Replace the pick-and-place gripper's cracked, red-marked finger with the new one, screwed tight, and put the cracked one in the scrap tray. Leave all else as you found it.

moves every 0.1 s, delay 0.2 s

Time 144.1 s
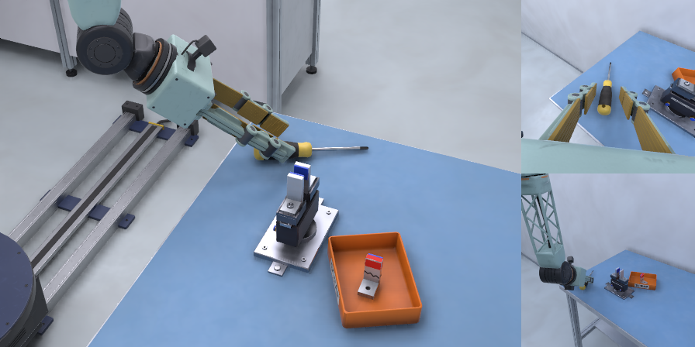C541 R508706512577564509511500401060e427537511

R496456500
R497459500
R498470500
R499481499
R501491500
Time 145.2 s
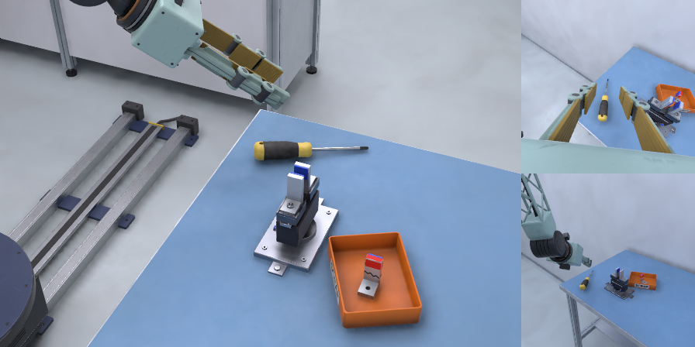C541 R506680512576564509512500401060e407514518

hold
hold
hold
hold
hold
hold
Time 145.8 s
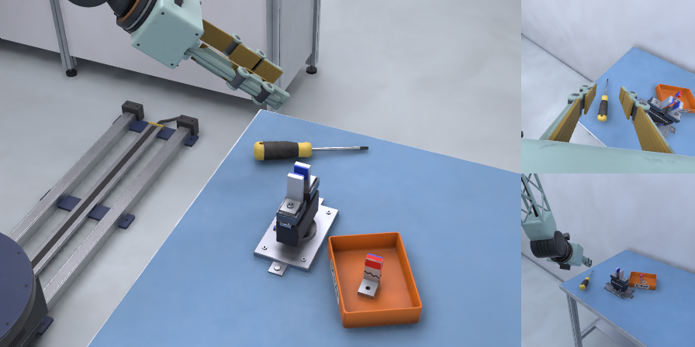C541 R506680511576564509512500401060e407514518

hold
hold
hold
hold
hold
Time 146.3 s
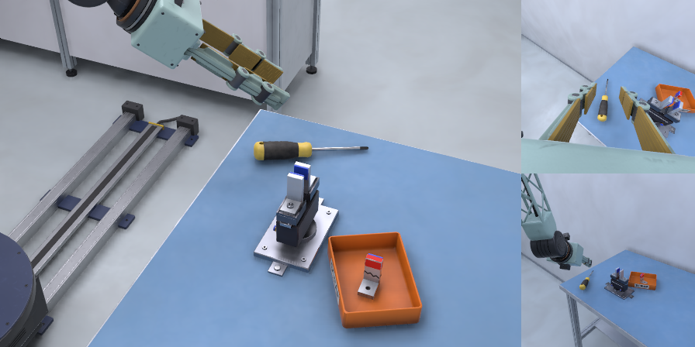C541 R506680511576564509512500401060e407514518

done
